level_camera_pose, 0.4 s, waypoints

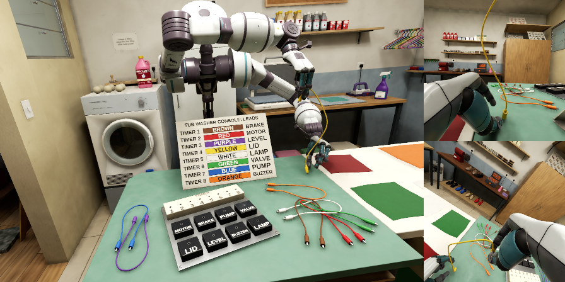R 345 171 923, 0 100 1, 11 1 -99, 0, tips 23 44 153, 26 71 155, 9 55 79. L 428 497 943, -47 68 -56, -35 44 83, 16, tips 22 -32 153, 23 -83 155, 9 -54 92. Base. Camera 536, -2 35 94, 100 7 0
R586543481500600501511501401000t500500500i500500500m500500500 L607624486453568444465544583016t500500500i500500500m500500500 B500500500

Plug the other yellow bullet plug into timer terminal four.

Rt503518494i502480492m500500501 L605625485453568444466544583017t500501500i500499500m500500501
